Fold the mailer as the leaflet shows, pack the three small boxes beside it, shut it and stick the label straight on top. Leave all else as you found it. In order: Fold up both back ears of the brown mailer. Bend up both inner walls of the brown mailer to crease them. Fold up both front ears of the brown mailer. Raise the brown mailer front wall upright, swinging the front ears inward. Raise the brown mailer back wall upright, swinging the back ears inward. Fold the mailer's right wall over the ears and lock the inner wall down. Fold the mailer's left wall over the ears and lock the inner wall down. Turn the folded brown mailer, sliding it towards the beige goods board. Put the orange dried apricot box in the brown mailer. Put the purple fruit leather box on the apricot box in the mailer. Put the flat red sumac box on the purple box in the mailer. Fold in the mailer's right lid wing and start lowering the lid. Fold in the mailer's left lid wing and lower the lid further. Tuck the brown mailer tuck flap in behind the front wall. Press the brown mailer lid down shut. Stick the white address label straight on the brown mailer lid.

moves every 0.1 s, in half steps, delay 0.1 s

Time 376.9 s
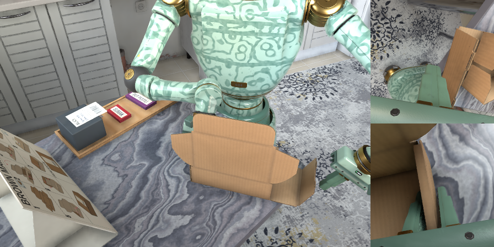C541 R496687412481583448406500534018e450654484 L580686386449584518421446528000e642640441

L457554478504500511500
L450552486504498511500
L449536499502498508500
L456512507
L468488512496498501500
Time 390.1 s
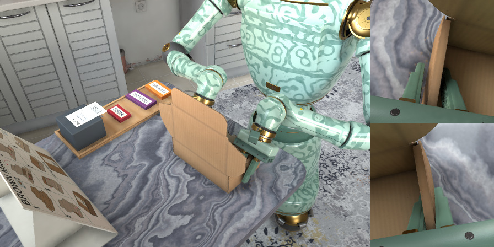C541 R488686439458583462432500574024e481654524 L527687398458582461432500573026e620659406

R508458506 L505464503
R512432513 L508438506500502500500
R512414519500498500500e485472486 L513422507502504499500
R504428532504488501500e473466502 L517434501503512497500
R493454544508480500500 L517452493506522494500
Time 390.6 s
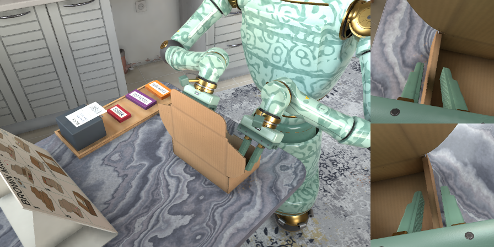C541 R490671442459582461431500572026e479651522 L529673399457582463433499575026e618656404

R481484554515472500500 L517474488508530493500
R475498560516468499540 L518486484510534493500
R472506563516466499540 L520492483510536493500
R470506566516464499540 L520490483511536495500
R471506568518464498540 L520490483511536495500
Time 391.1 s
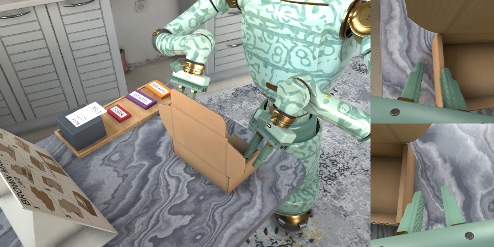C541 R485667456470587461414493550026e472646536 L534667395455587482457496590026e624648398

R473506567518464498540 L519490481510538493500
R472506565516464499519 L519490481510538493500
R470508566516464499500e492480569 L519490481510536493500
R470506566518464498500 L520492483510534493500
R473506567518464498500 L520492483510536493500
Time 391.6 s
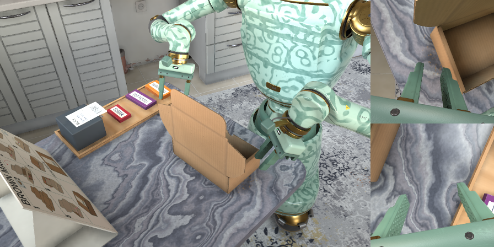C541 R478668474483593467402488518072e468641556 L538664391458590506488488598026e629642395

R472506565516464499500 L520490483510536493500
R473506567516464499500 L518490484510536493500
R470506566517464501500 L516490483509534495500
R470506566519464500500 L511488482508534500500
R472506565518464498500 L501480483505530509500
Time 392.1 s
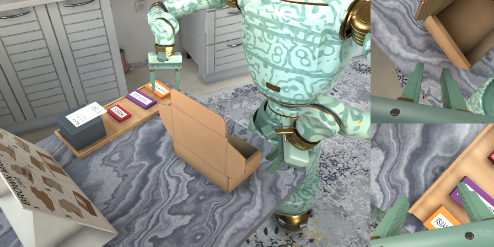C541 R470669492493598479402489481072e468632574 L543660386468590529522478595026e626636391

R474506565516464499500 L490474482503528518522e479498498
R474506565516466499500 L482470483503526524500
R472506565516464499500 L477468480502526527500
R472506565518464498500 L477466480501524529500
R473504563516466499500 L478466482500524527500
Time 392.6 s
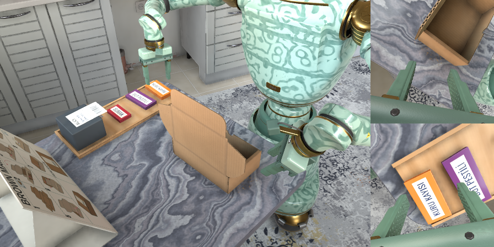C541 R464669508499600491412495452072e470626583 L539653381459582539546481587048e621636391

R478504551513472500500 L478466482503524529500
R484504536508480500500 L475466481503524529500
R493504519506490500500 L477468480503524529500
R498502507 L478468482502524527500
L483474486500518521500
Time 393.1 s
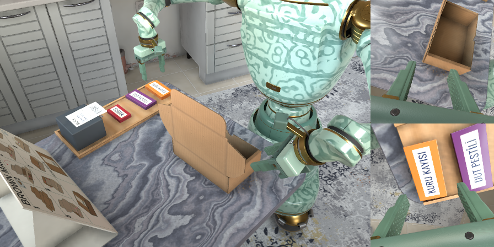C541 R460670517500600500423501437072e471621588 L532643376449568553569495572048e611633391

L489482491500512515500
L495492497500506508500
hold
hold
hold
hold
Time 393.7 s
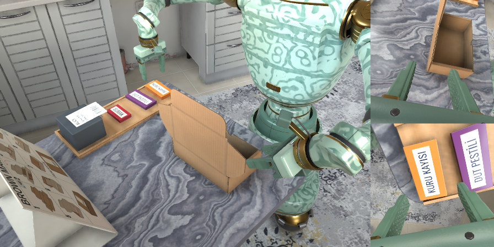C541 R460670517500600500422501437072e471621588 L531640375448564556573500568048e608632391

R501502502 L502502499
R501502504 L504500499
hold
hold
hold
R511528496500502500497
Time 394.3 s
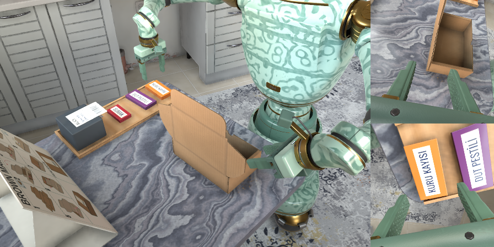C541 R460670517500600500422500437072e471621588 L531640375448564556573500568048e608632391

R520552492 L501502502
R520564490e506536494
R511560495
R506552498
R502538499
